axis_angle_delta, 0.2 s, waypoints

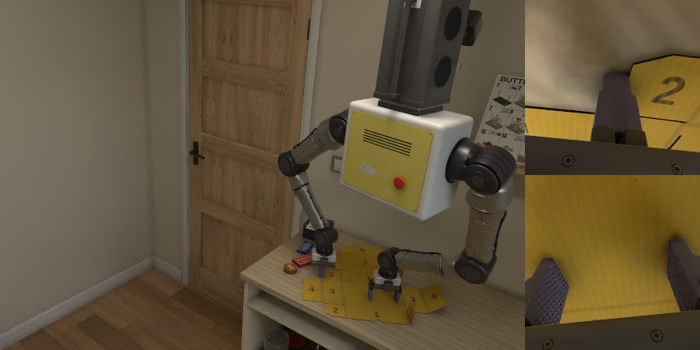R 191 76 15, 0 0 -100, 71 -71 0, 89. L 115 328 12, 0 0 -100, 70 -71 0, 0. Base. Camera -1137 -660 1076, 62 69 -38, 76 -65 6

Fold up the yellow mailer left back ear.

right position: 0.1 -0.2 -0.9; rotation: -0.73 -0.52 -0.44 0.1; gripper: 8.9
left position: 0.2 -0.2 0.2; rotation: 0.53 -0.23 -0.82 0.1; gripper: 0.1
base: 0.0 0.0 0.0
